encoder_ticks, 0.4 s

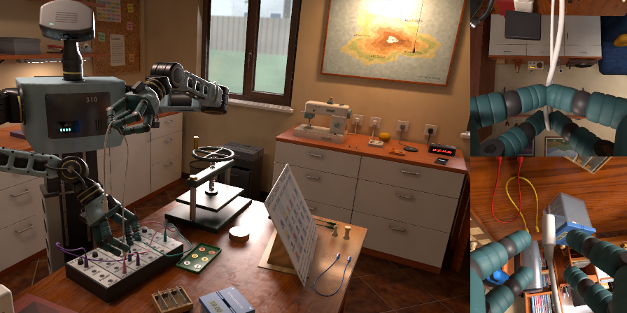R joints 83 33 -97 98 57 -46 -39, 571 -7 1002, 50 41 -76, -50 86 13, 28, tips 18 -22 131, 19 22 131, -19 21 131, -19 -22 131. L joints 96 40 -74 101 -85 49 94, 551 -13 1287, 44 -75 -50, 86 51 0, 0, tips 19 4 110, 19 -7 110, -19 -6 129, -19 7 129. Torso joints 777. Base. Camera 1401 -274 1509, -78 54 -30, 55 83 6
2988,2419,940,3167,2697,1528,1608,28,18,-22,131,19,22,131,-19,21,131,-19,-22,131,3141,2508,1208,3198,1083,2603,3118,0,19,4,110,19,-7,110,-19,-6,129,-19,7,129,777,0,0,2048

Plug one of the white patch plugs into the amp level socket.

2989,2420,940,3167,2699,1528,1606,26,18,-20,131,19,20,131,-19,19,131,-19,-20,131,3142,2508,1208,3199,1082,2603,3119,0,19,-11,97,19,15,87,-19,-3,128,-19,3,128,777,0,0,2048
